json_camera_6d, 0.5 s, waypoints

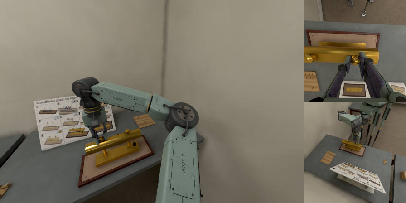R -242 170 481, 0 91 42, -88 20 -44, 23. Base. Camera 517, 0 -91 -41
{"arm": {"position": [-0.242, 0.170, 0.481], "rotation": [0.480, 0.364, -0.798, -0.877, 0.201, -0.436], "gripper": 0.023}, "base": [0.000, 0.000, 0.000]}

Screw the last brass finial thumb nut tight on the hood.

{"arm": {"position": [-0.242, 0.170, 0.482], "rotation": [-0.578, 0.338, -0.743, -0.816, -0.238, 0.526], "gripper": 0.014}, "base": [0.000, 0.000, 0.000]}
